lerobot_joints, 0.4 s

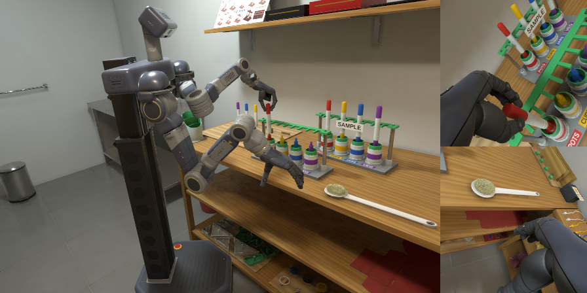R joints 12 26 14 109 10 -100 -22, 481 -322 130, 0 0 -100, 100 0 0, 96, tips 15 -12 123, 21 106 124, 4 106 125, -13 107 122, -28 104 102. L joints -63 85 70 113 -72 -78 -34, 487 180 261, 3 1 -100, -97 -26 -3, 13, tips 15 -33 124, 24 -60 125, 6 -61 125, -10 -42 56, -22 -42 51. Torso joints 575. Base. Camera 383 -1173 602, -10 93 -36, 99 7 -9
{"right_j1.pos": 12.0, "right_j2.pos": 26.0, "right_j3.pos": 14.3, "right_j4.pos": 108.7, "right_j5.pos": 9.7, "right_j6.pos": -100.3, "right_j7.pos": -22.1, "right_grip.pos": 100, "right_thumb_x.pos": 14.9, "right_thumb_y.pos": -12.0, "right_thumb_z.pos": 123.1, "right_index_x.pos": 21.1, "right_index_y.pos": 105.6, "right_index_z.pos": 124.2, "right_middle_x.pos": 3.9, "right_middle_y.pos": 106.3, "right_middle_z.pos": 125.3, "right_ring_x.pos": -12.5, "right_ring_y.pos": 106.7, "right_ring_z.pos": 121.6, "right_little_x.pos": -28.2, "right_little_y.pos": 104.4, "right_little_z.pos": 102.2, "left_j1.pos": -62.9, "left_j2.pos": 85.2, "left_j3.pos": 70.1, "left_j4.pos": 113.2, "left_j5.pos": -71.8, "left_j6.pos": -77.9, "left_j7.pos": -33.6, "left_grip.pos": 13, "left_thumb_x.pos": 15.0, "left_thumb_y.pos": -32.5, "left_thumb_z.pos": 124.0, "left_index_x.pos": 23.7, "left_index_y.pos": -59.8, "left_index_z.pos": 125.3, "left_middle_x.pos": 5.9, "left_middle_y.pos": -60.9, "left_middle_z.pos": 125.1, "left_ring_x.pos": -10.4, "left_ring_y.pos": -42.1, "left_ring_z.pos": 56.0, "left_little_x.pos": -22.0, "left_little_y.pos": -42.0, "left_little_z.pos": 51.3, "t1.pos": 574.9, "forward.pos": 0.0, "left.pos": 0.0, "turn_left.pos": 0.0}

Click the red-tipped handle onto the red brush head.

{"right_j1.pos": 12.0, "right_j2.pos": 26.0, "right_j3.pos": 14.3, "right_j4.pos": 108.7, "right_j5.pos": 9.7, "right_j6.pos": -100.3, "right_j7.pos": -22.1, "right_grip.pos": 100, "right_thumb_x.pos": 14.9, "right_thumb_y.pos": -12.0, "right_thumb_z.pos": 123.1, "right_index_x.pos": 21.1, "right_index_y.pos": 105.6, "right_index_z.pos": 124.2, "right_middle_x.pos": 3.9, "right_middle_y.pos": 106.3, "right_middle_z.pos": 125.3, "right_ring_x.pos": -12.6, "right_ring_y.pos": 106.7, "right_ring_z.pos": 121.6, "right_little_x.pos": -28.2, "right_little_y.pos": 104.3, "right_little_z.pos": 102.2, "left_j1.pos": -62.9, "left_j2.pos": 84.5, "left_j3.pos": 70.8, "left_j4.pos": 113.4, "left_j5.pos": -70.9, "left_j6.pos": -77.5, "left_j7.pos": -33.6, "left_grip.pos": 0, "left_thumb_x.pos": 18.2, "left_thumb_y.pos": -57.4, "left_thumb_z.pos": 114.0, "left_index_x.pos": 21.9, "left_index_y.pos": -47.5, "left_index_z.pos": 120.1, "left_middle_x.pos": 5.1, "left_middle_y.pos": -47.7, "left_middle_z.pos": 118.0, "left_ring_x.pos": -10.7, "left_ring_y.pos": -42.2, "left_ring_z.pos": 55.8, "left_little_x.pos": -21.3, "left_little_y.pos": -41.2, "left_little_z.pos": 51.9, "t1.pos": 574.9, "forward.pos": -0.1, "left.pos": 0.2, "turn_left.pos": 0.0}
